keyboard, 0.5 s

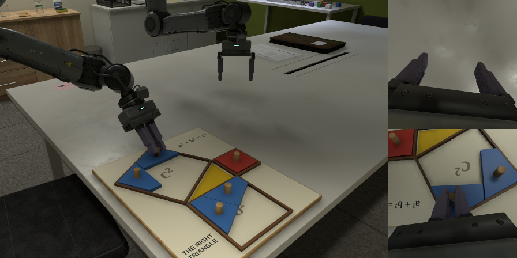R -94 450 721, 49 75 -45, -67 0 -74, 15. L 146 375 1068, 1 99 -17, -99 4 15, 94. Base. Camera 497, 0 48 88, 100 -1 0

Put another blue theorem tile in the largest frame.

R> z25
